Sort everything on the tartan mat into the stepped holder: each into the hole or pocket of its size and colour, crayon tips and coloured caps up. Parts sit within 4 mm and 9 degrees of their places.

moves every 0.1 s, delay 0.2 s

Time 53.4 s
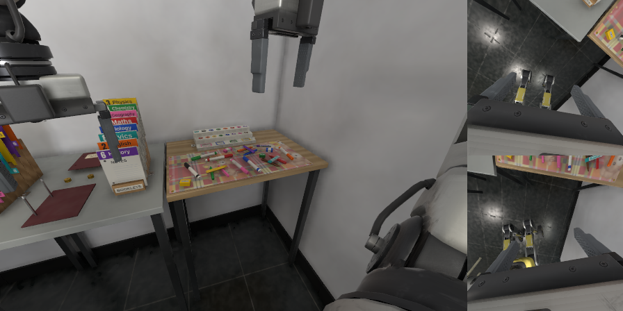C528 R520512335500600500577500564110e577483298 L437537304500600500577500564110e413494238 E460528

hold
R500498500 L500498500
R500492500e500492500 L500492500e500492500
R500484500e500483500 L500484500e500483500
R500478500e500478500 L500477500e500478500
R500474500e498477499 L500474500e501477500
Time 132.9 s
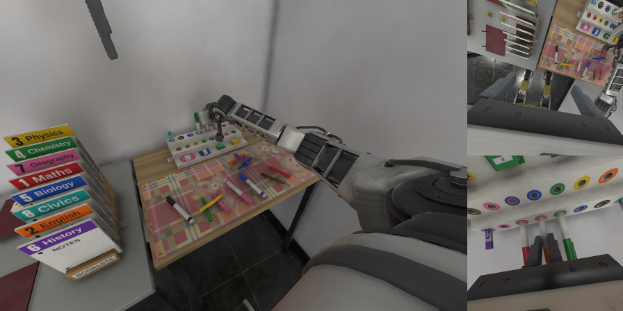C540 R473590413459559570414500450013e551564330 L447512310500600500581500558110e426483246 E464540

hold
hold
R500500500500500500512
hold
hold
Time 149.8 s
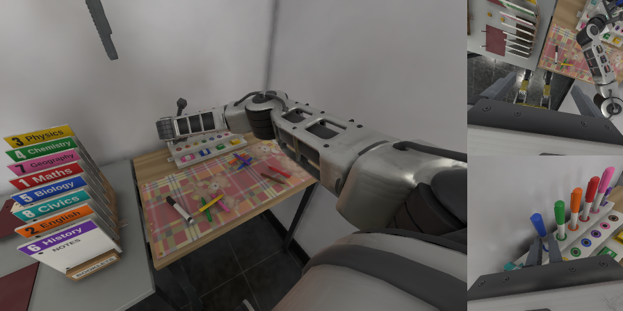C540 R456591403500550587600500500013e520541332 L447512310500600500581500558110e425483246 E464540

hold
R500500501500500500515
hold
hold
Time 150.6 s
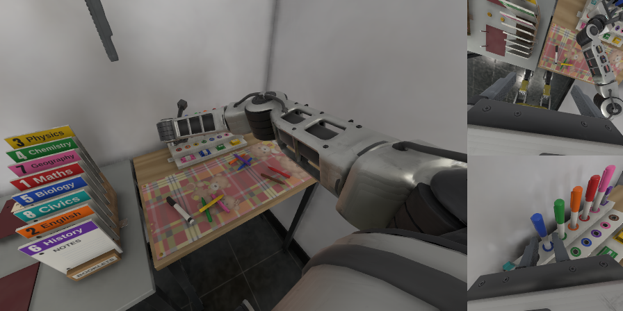C540 R456592401500550587600500501028e521541333 L447512310500600500581500558110e425483246 E464540

R502491464487499489500
R503496456481497484500
R503499451477495482500
R503502449474494481500
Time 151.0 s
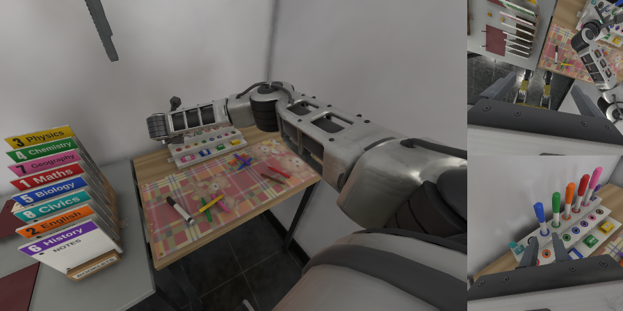C540 R457589385507567574598483506028e522535334 L447512310500600500581500558110e425483246 E464540

R503505449472493481500
R503506449470492483500
R504508449469491485500
R504509449469490487500
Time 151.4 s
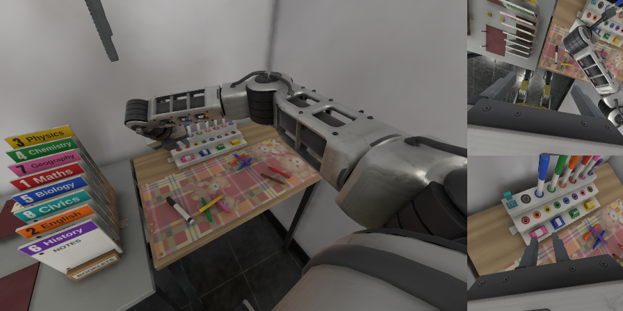C540 R458590363521588543589465528028e518532332 L447512310500600500581500558110e425483246 E464540

R503511450469489489500
R503512452468489491500
R504513453467489493500
R503514456469490495500e491512495
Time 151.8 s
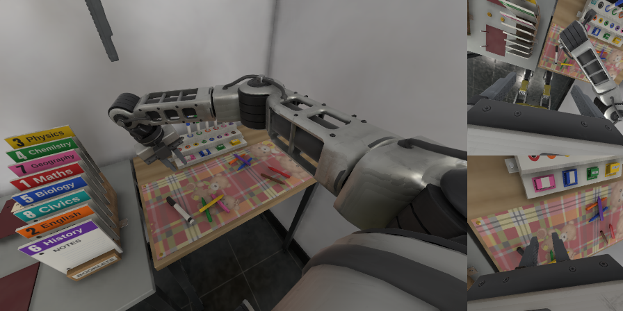C540 R460595341532595503577472558028e514535330 L447512310500600500581500558110e425483246 E464540

R503514462473491497500e493512495
R502514470478493499500e496514496
R502515476483495500500e498517496
R501514484490498500500e499514497
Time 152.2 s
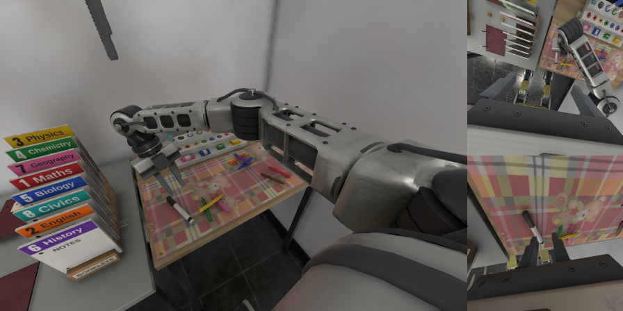C540 R461600327537590475568493573028e512541328 L447512310500600500581500558110e425483246 E464540

R500510493496499500500
R500507497 L500500500
R500503499
hold
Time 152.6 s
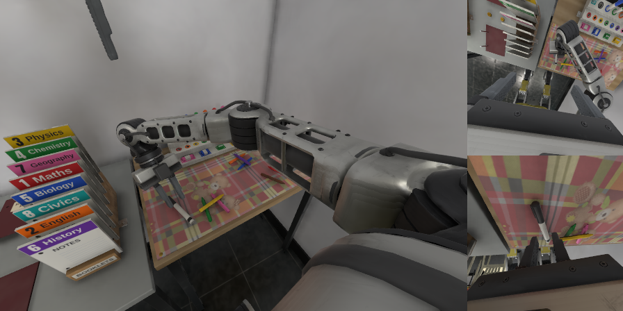C540 R461605323537587467566500575028e511545327 L447512310500600500581500558110e425483246 E464540

hold
R500508500
R500516499
R500517499
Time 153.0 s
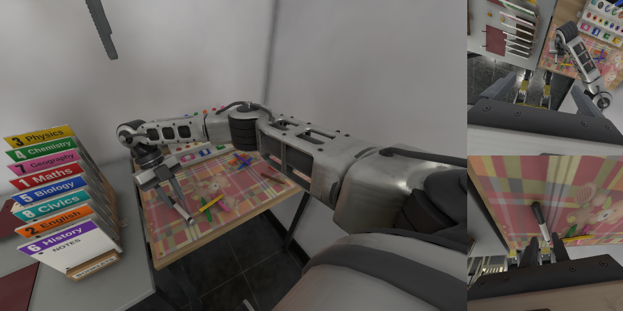C540 R461606323537587468566500575028e511546327 L447512310500600500581500558110e426483246 E464540

R500513500
R501508500
hold
hold
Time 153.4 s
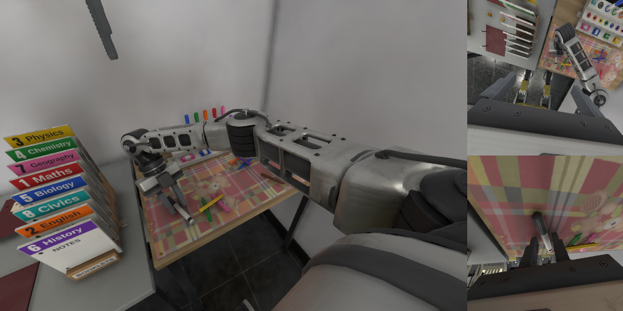C540 R462612322537587468566500575028e510549326 L447512310500600500581500558110e426483246 E464540

hold
R500500500500501500483
hold
hold
hold
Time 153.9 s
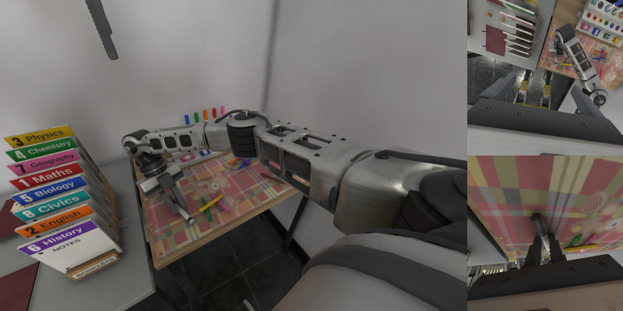C540 R462612322537587467567500575013e510549326 L447512310500600500581500558110e426483246 E464540

R499495502
R499486505502500501497
R497477513508501502500
R496473523516503504500
R494473533523505506500
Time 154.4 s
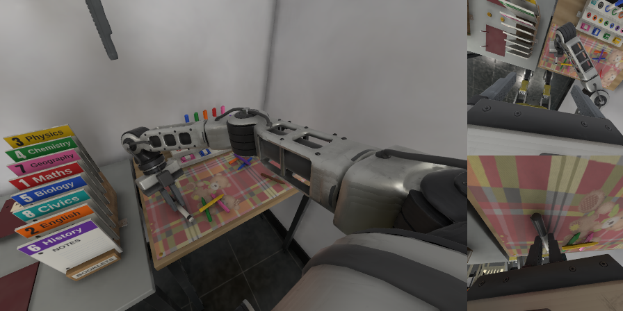C540 R461608324536588470567498574013e511545328 L447512310500600500581500558110e426483246 E464540

R493475540527507508500
R492477545528508510500
R491478547528507512500
R491480547528507513500
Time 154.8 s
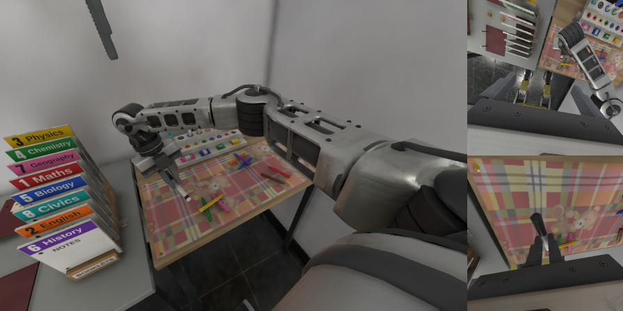C540 R458596342523597505575479562013e517534332 L447512310500600500581500558110e426483246 E464540

R492481547527507514500
R491483548526507516500
R491485549526506517500
R491486549525506518500
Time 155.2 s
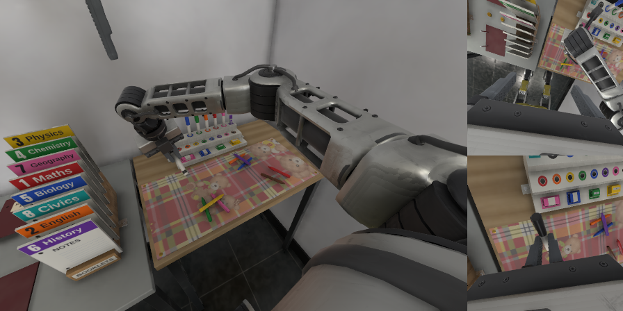C540 R455588360508592539585474546013e523529334 L447512310500600500581500558110e426483246 E464540

R491487549524505520500
R491490546523504520500
R492494541520502518500
R493498535516501515500
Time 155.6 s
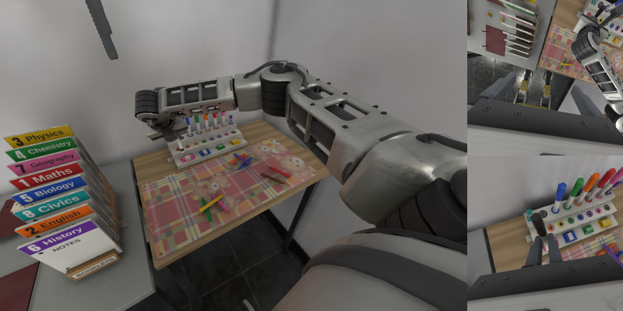C540 R451582382489571570594486530013e528530335 L447512310500600500581500558110e426483246 E464540

R495502529511501511500
R497505520507501507500
R498506512
R499505505
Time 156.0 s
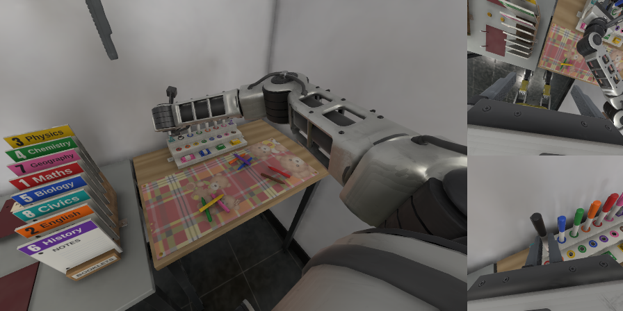C540 R448581396478551583597499526013e528535335 L447512310500600500581500558110e426483246 E464540

R499503502
hold
R500500500
hold
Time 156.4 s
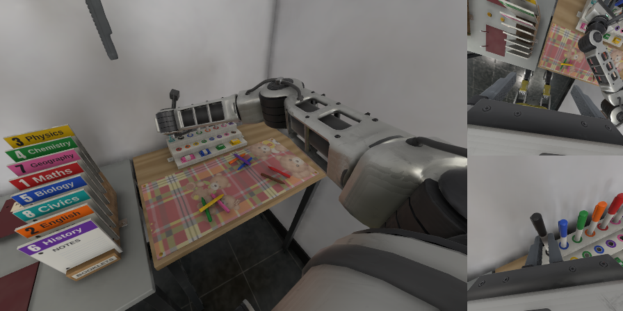C540 R447583398477550584597500526013e527536335 L447512310500600500581500558110e426483246 E464540

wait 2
R500501500
R500503501
R500505500
R500507500
R500510500
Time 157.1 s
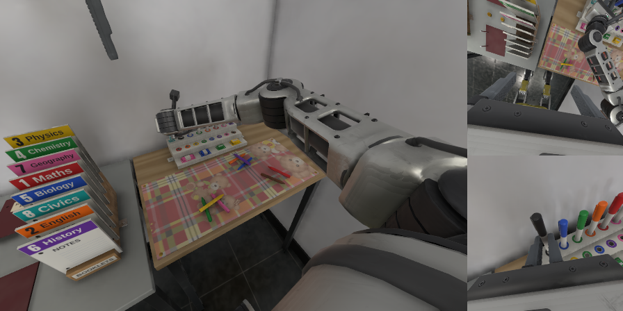C540 R447584398478550584597500526013e527536335 L447512310500600500581500558110e426483246 E464540

R500513500
R500514500
R500512500
R500509499
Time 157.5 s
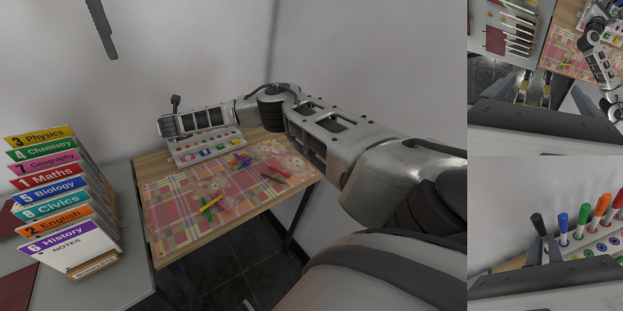C540 R447588398477550584597500526013e526539334 L447512310500600500581500558110e426483246 E464540

R500505500
hold
R500500500
hold
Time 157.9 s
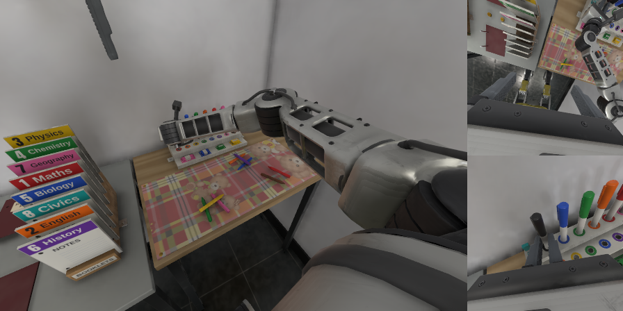C540 R447592398477550584597500526013e525540334 L447512310500600500581500558110e426483246 E464540

R500500500500500500512
hold
hold
hold
R501499498
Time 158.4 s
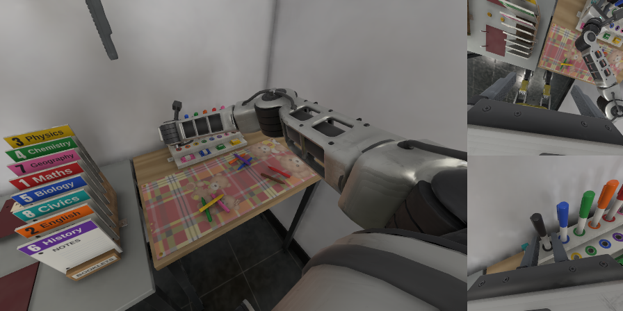C540 R447592398477550584597500526025e525540334 L447512310500600500581500558110e426483246 E464540

R503495491499500501500
R506491483497500502500
R511491474491501507500
R516493467484502512500
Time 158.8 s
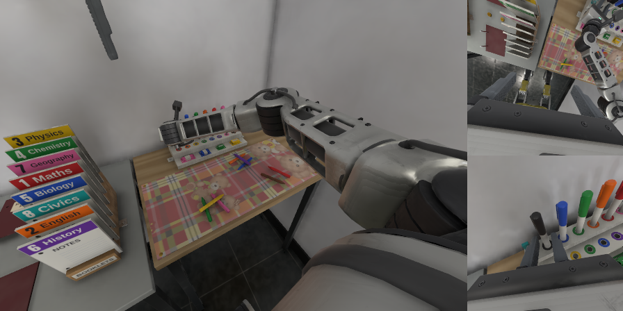C540 R449590394477551583597502526025e529539335 L447512310500600500581500558110e426483246 E464540

R519495463478503515500
R520498460474505517500
R521501460471506517500
R521503460470507515500
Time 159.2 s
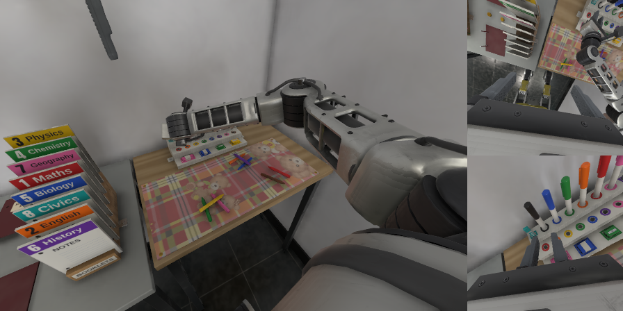C540 R455587381469565569595525519025e545536337 L447512310500600500581500558110e426483246 E464540

R521505461469508513500
R521506462469509511500
R521507462468510509500
R521507462468511507500
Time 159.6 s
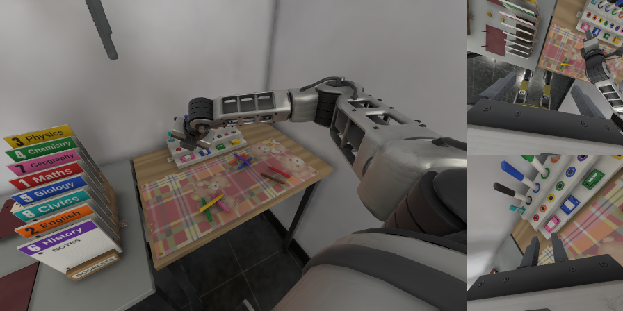C540 R465589364459582540587548492025e561537336 L447512310500600500581500558110e425483246 E464540

R521508463468511505500
R521509464467511503500e521501493
R521511464467511501500
R520511466468511499500
